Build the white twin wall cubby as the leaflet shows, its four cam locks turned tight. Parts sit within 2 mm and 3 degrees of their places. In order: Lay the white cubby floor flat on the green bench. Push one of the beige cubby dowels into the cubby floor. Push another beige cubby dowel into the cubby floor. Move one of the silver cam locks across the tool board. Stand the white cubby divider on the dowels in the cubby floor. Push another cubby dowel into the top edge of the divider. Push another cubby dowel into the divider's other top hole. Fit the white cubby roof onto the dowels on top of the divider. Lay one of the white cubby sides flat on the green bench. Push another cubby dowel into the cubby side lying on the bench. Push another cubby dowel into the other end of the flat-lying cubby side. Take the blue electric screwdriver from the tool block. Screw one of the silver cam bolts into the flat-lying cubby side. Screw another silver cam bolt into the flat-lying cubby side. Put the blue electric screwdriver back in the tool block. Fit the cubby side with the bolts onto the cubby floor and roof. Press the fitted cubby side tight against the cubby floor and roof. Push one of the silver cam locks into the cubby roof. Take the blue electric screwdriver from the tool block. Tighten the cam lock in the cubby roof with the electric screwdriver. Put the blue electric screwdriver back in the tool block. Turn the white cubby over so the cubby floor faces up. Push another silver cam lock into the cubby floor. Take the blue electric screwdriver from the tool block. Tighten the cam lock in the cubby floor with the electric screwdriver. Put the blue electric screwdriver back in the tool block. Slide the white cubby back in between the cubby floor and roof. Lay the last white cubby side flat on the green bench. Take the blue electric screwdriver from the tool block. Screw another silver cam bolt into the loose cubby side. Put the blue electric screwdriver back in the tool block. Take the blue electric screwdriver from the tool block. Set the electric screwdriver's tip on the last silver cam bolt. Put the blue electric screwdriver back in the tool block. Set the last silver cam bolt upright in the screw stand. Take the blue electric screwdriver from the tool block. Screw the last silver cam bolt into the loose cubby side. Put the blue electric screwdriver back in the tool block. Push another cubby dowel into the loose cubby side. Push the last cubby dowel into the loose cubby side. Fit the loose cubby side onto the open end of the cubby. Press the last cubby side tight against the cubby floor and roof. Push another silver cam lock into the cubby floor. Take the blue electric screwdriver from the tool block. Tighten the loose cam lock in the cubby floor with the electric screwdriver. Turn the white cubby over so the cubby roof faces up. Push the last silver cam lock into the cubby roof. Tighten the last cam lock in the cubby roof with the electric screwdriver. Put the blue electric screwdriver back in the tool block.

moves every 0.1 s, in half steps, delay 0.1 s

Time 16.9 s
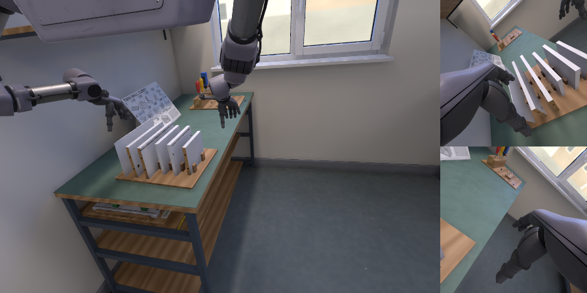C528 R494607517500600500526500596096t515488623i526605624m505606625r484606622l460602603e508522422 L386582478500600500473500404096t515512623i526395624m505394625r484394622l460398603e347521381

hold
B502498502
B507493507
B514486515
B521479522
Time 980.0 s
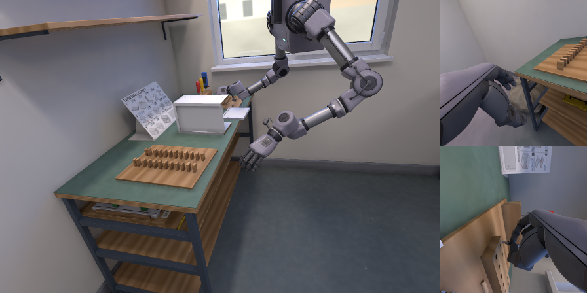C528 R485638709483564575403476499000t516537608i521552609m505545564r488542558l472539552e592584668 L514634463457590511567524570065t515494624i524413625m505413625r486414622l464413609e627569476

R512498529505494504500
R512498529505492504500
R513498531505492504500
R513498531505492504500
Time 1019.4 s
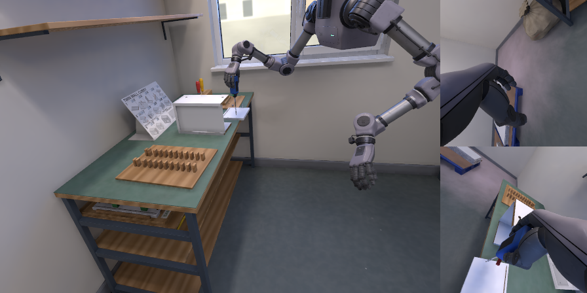C528 R512595629499600500444499417036t515521624i523572625m505572626r487571622l468567610e597580652 L621649434534583455585494552065t515494624i524413625m505413625r486414622l464413609e693562472

R499514497500518500500
R499510497500516500500
R499506497500510500500
R498504499
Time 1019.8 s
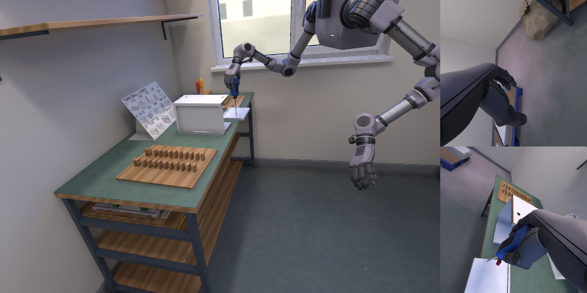C528 R512598628500600500435500424036t515521624i523572625m505572626r487571622l468567610e599582649 L621649434534583455585494552065t515494624i524413625m505413625r486414622l464413609e693562472

R500502500502502501500
hold
hold
Rt502539484r500492497
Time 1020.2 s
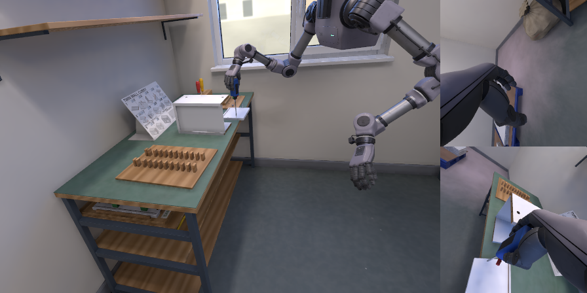C528 R512598628500600500434500425036t515521624i523572625m505572626r487571622l468567610e600582649 L621649434534583455585494552065t515494624i524413625m505413625r486414622l464413609e693562472

hold
hold
Rt503539485i499480494r500493498
hold
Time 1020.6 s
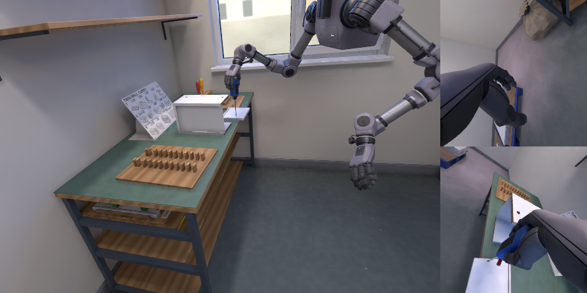C528 R512598628500600500434500425036t514521624i523572625m505572626r487571621l468567610e600582649 L621649434534583455585494552065t515494624i524413625m505413625r486414622l464413609e693562472

hold
R501496498
R502496496
hold
hold
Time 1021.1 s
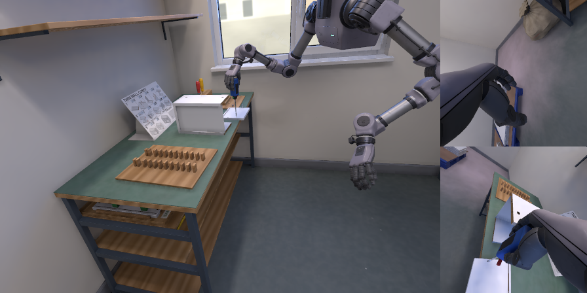C528 R512598628500600500434500425036t514521624i523572625m505572626r487571621l468567610e600582648 L621649434534583455585494552065t515494624i524413625m505413625r486414622l464413609e693562472

R500498500
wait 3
R500500500t505539485i499480494r500493498
hold
R500500500
R500502500
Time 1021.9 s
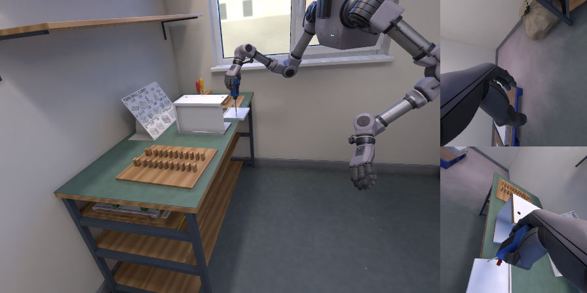C528 R512599627500600500434500425036t515521624i523572625m505572626r487571621l468567610e600583648 L621649434534583455585494552065t515494624i524413625m505413625r486414622l464413609e693562472

R500504500
R500504500
R499502502
R499502502
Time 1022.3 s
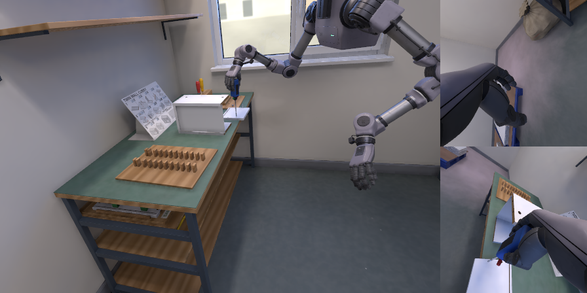C528 R512599627499600500434500425036t515521624i523572625m505572626r487571621l468567610e600583648 L621649434534583455585494552065t515494624i524413625m505413625r486414622l464413609e693562472

R500502500
hold
hold
hold
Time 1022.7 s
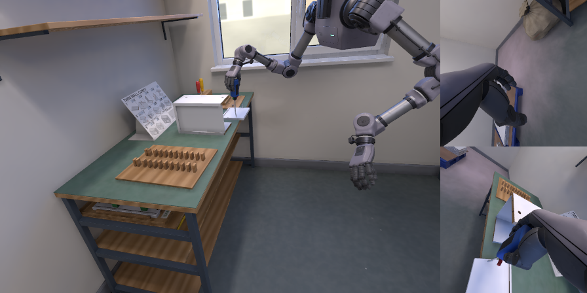C528 R512600627499600500434500425036t515521624i523572625m505572625r487571621l468567610e600583648 L621649434534583455585494552065t515494624i524413625m505413625r486414622l464413609e693562472

R500500500498516499500
R498500499498532499500
R499500497500538500500
R499500497500536500500
